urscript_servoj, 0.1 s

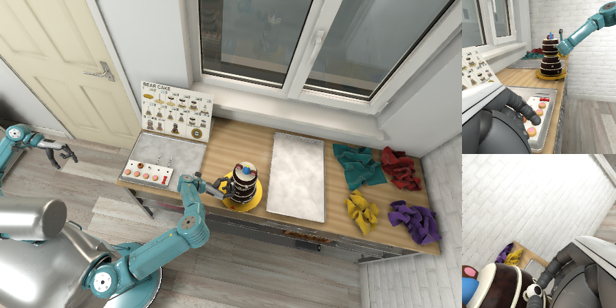R joints 114 39 -132 94 36 -103 -133, 619 -449 222, 85 -51 -9, -52 -82 -25, 4, tips 18 33 106, 18 59 108, 7 44 67. L joints 14 62 16 112 121 -87 -6, 364 293 220, -37 -55 -75, -72 68 -14, 44, tips 15 -6 124, 15 -87 126, 6 -44 75. Torso joints 257. Base. Camera 195 -552 1263, 47 15 -87, 42 -91 7
servoj([1.9963, 0.6805, -2.3067, 1.6339, 0.6289, -1.7905, -2.3171]) # right
rq_move(244) # right
set_thumb([0.018, 0.033, 0.106]) # right
set_index([0.018, 0.059, 0.108]) # right
set_middle([0.007, 0.044, 0.067]) # right
servoj([0.2492, 1.0797, 0.2716, 1.9471, 2.1137, -1.5180, -0.1091]) # left
rq_move(138) # left
set_thumb([0.015, -0.006, 0.124]) # left
set_index([0.015, -0.087, 0.126]) # left
set_middle([0.006, -0.044, 0.075]) # left
set_torso([0.257])
set_base([0.000, 0.000, 0.0000])

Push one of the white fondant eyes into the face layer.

servoj([1.9920, 0.6762, -2.3048, 1.6099, 0.6259, -1.7732, -2.3277]) # right
rq_move(254) # right
set_thumb([0.018, 0.035, 0.105]) # right
set_index([0.018, 0.056, 0.106]) # right
servoj([0.2498, 1.0803, 0.2718, 1.9478, 2.1142, -1.5181, -0.1083]) # left
set_thumb([0.015, -0.006, 0.125]) # left
set_index([0.015, -0.087, 0.125]) # left
set_base([0.000, 0.000, 0.0001])
